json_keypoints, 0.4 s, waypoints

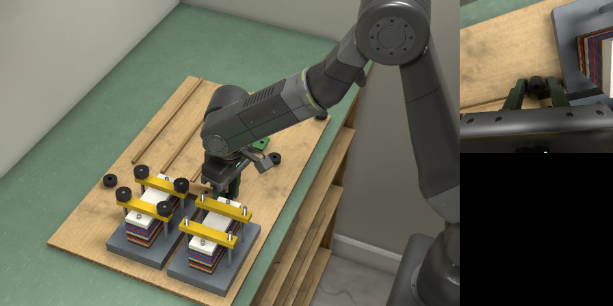R 529 23 27, -1 0 -100, 18 98 0, 39. Base. Camera 153 911 1008, 29 -69 -66, -91 -41 3
{"arm": {"points": [530.2, 23.0, 147.4, 524.2, -6.3, 27.4, 534.7, 51.9, 27.3]}, "base": [0.0, 0.0, 0.000]}

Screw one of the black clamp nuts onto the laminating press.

{"arm": {"points": [530.9, 22.7, 153.2, 527.0, 4.4, 33.3, 533.5, 40.7, 33.2]}, "base": [0.2, -0.1, 0.001]}
